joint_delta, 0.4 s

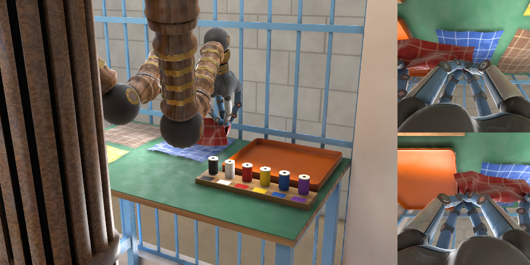R joints -34 19 16 100 -9 -106 -31, 670 -36 140, 21 1 -98, 68 72 16, 5, tips 0 -12 180, 12 0 180, 0 13 181, -13 0 181. L joints -65 32 73 105 -29 -100 -62, 669 137 141, 22 0 -98, -70 70 -16, 5, tips 0 10 178, 11 3 180, 2 -14 178, -11 -2 179. Torso joints 515. Base. Camera -643 -751 618, 80 50 -33, 52 -85 -2

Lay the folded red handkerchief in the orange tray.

R552513520476501536431495t500529480i461499470m500458468r540501469 L516541458421468558549495t500476483i463497471m498534475r538502472 B500500500
